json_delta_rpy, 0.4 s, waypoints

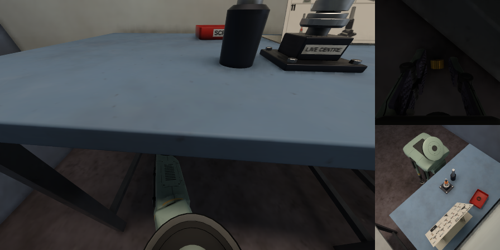R 925 103 36, 26 20 -94, 62 -78 0, 34. Base. Camera 240 7 864, 75 7 -66, 9 -100 0

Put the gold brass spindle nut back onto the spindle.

{"arm": {"position": {"x": 2.8, "y": 1.8, "z": -10.1}, "rotation": {"roll": 0.0, "pitch": 0.0, "yaw": 0.5}}, "base": {"forward": -0.1, "left": 0.0, "turn_left": 0.0}}
